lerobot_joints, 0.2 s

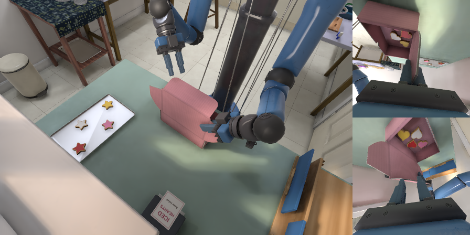R joints 8 1 137 43 -105 -37, 457 -120 255, 44 61 -67, -81 59 0, 32. L joints 1 24 88 49 -110 -79, 553 64 167, -8 -71 -70, 99 -11 0, 8. Torso joints 690. Base. Camera 915 133 722, -50 -26 -83, -52 85 5
{"right_j1.pos": 8.0, "right_j2.pos": 1.0, "right_j3.pos": 137.1, "right_j4.pos": 43.3, "right_j5.pos": -105.3, "right_j6.pos": -37.5, "right_grip.pos": 34, "left_j1.pos": 0.9, "left_j2.pos": 24.3, "left_j3.pos": 87.7, "left_j4.pos": 49.4, "left_j5.pos": -110.2, "left_j6.pos": -78.6, "left_grip.pos": 8, "t1.pos": 689.9, "forward.pos": 0.0, "left.pos": 0.0, "turn_left.pos": 0.0}

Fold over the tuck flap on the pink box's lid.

{"right_j1.pos": 13.9, "right_j2.pos": 4.1, "right_j3.pos": 132.9, "right_j4.pos": 47.7, "right_j5.pos": -108.3, "right_j6.pos": -42.3, "right_grip.pos": 34, "left_j1.pos": 0.9, "left_j2.pos": 24.3, "left_j3.pos": 87.6, "left_j4.pos": 49.3, "left_j5.pos": -110.1, "left_j6.pos": -78.6, "left_grip.pos": 31, "t1.pos": 689.9, "forward.pos": 0.1, "left.pos": -0.1, "turn_left.pos": 0.0}
